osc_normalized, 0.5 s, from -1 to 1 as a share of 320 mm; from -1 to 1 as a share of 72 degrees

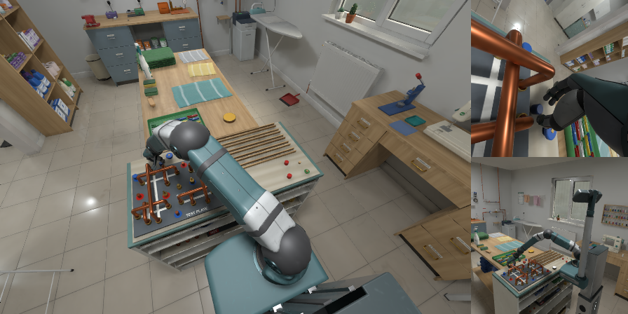R 684 322 52, 17 -23 -96, 65 76 -6, 32, tips 15 23 124, 24 70 125, 6 70 125. Base. Head -21 51. Camera 11 146 792, 58 -22 -78, -35 -94 0

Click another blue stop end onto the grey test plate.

[0.002, -0.002, -0.066, 0.000, 0.000, 0.000, 0.94, 0.001, 0.027, 0.002, 0.000, -0.031, 0.000, 0.000, -0.035, 0.002, 0.000, 0.000, 0.000, 0.000, 0.000]
